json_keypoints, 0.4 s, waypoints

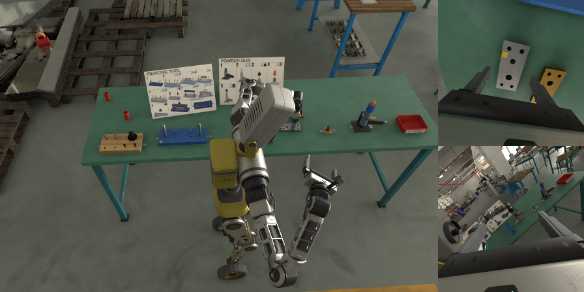R 288 -182 501, 37 91 -20, 83 -42 -36, 110. L 409 432 56, 1 0 -100, 10 100 0, 84. Base. Camera -172 -828 1518, 6 61 -79, 99 -11 -1
{"right": {"points": [244.1, -290.9, 525.3, 234.3, -154.8, 524.7, 342.4, -209.3, 477.4]}, "left": {"points": [408.4, 431.5, 175.6, 414.1, 483.2, 55.7, 404.1, 380.1, 55.6]}, "base": [0.0, 0.0, 0.000]}

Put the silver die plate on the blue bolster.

{"right": {"points": [244.3, -290.7, 525.1, 234.4, -154.6, 524.5, 342.5, -209.1, 477.2]}, "left": {"points": [408.7, 431.1, 160.2, 413.7, 477.0, 40.2, 404.8, 384.9, 40.3]}, "base": [0.0, 0.1, 0.000]}
